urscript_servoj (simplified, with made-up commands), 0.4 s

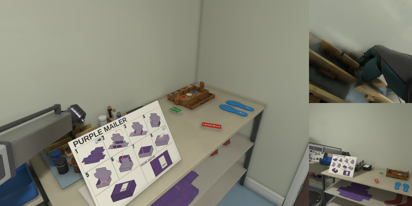R joints 50 76 280 46 -52 -71, 669 -548 47, 17 1 -98, 98 0 17, 18, tips 15 31 122, 24 64 123, 6 64 123, -9 31 78, -18 32 70. Torso joints 706. Base. Camera -292 -303 675, 66 -60 -46, -68 -73 -2
servoj([0.8704, 1.3226, 0.280, 0.8000, -0.9005, -1.2455])
rq_move(205)
set_thumb([0.015, 0.031, 0.122])
set_index([0.024, 0.064, 0.123])
set_middle([0.006, 0.064, 0.123])
set_ring([-0.009, 0.031, 0.078])
set_little([-0.018, 0.032, 0.070])
set_torso([0.706])
set_base([0.000, 0.000, 0.0000])

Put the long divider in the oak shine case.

rq_move(255)
set_thumb([0.019, 0.056, 0.114])
set_index([0.021, 0.051, 0.119])
set_middle([0.005, 0.052, 0.118])
set_little([-0.018, 0.033, 0.070])
